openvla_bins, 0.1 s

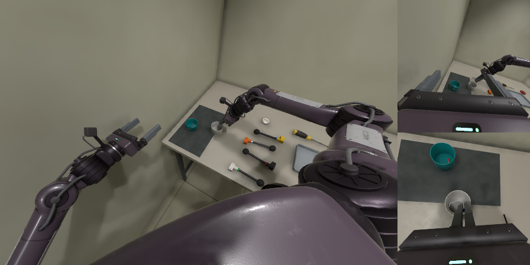R 136 -64 781, -35 31 89, 38 -82 43, 5. L -195 -29 489, 51 -64 58, 84 23 -49, 110. Camera 662, 0 -61 -79

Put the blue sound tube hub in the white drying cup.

126 132 134 128 128 128 13 128 128 128 128 128 128 255
